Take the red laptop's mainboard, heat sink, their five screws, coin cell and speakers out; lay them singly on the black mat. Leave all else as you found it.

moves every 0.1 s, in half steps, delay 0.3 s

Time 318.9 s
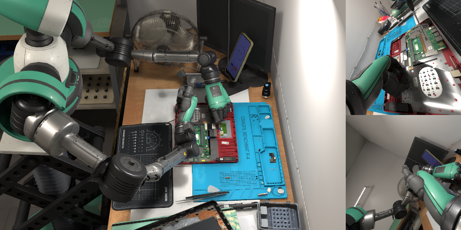C543 R485755557450463579587485548000t554600577i523546556m505544553r488542548l471540545e450741446 L517810571501600499473502596001t518465607i518441608m506457574r490460566l478461560e435768624

R525498508500586502500e427602529
R528500503500590502500e439598556
R530500499500594502500e450592579
R529504493500594504500e460584600
R529504491500594504500e466574620
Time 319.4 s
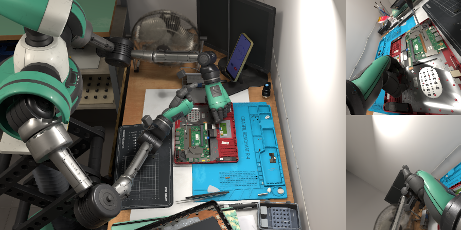C543 R493755560517463591596485476000t554600577i523546556m505545553r487542546l471541543e432765448 L517810571501600499473502596001t518465607i518441608m506457574r490460566l478461560e435768624

R527502485500594504500e473560633
R522502484502596502500e480542643
R520502480502594502500e490524646
R516502478500592502500e502502640
R512502479500582502500e524482616
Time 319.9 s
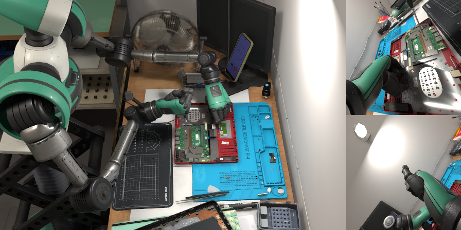C543 R501756556578464551550486415000t554600577i523546556m505545553r487542546l471541543e424781476 L517810571501600499473502596001t518465607i518441608m506457574r490460566l478461560e435768624

R506500481500570502500e547464588
R505500485502554502500e552462559
R503500490502538502500e536472541
R502502496500516502500e520486516
R500502502500498500500
